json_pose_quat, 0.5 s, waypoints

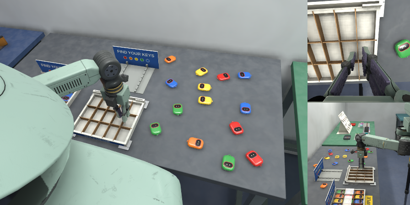R 580 135 52, 0 0 -100, -6 -100 0, 16. Base. Camera 117 -201 736, 60 26 -75, 30 -95 -9
{"arm": {"position": [0.580, 0.135, 0.052], "rotation": [0.000, -1.000, 0.030, -0.002], "gripper": 0.016}, "base": [0.000, 0.000, 0.000]}

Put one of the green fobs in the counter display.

{"arm": {"position": [0.579, 0.097, 0.055], "rotation": [0.000, -0.920, 0.392, -0.001], "gripper": 0.052}}
